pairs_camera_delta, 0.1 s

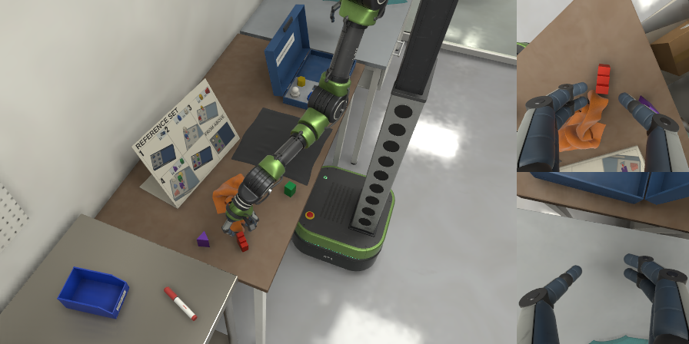R 408 -751 2144, -23 64 73, -96 -26 -8, 60, tips 0 -39 145, 12 38 146, -12 38 146. L -59 192 1455, 1 62 79, -89 37 -28, 44, tips 0 31 146, 12 -30 147, -12 -30 147. Base. Camera 1363, -1 -62 -78

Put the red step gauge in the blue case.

R: position x=+0 y=+0 z=+0 grip=+1 thumb thumb_x=+0 thumb_y=+0 thumb_z=+0 index index_x=+0 index_y=+0 index_z=+0 middle middle_x=+0 middle_y=+0 middle_z=+0 | L: position x=+0 y=+2 z=+3 grip=-1 thumb thumb_x=+0 thumb_y=-2 thumb_z=+0 index index_x=+0 index_y=+1 index_z=+0 middle middle_x=+0 middle_y=+1 middle_z=+0 | base forward=+0 left=+0 turn_left=+0.0
